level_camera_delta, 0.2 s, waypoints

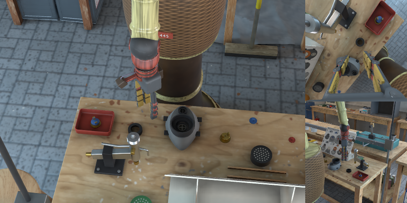R -59 1270 954, -1 100 0, -49 0 87, 52. Camera 1405, -3 79 61, 100 4 0

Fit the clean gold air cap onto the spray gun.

R565492490500471499500
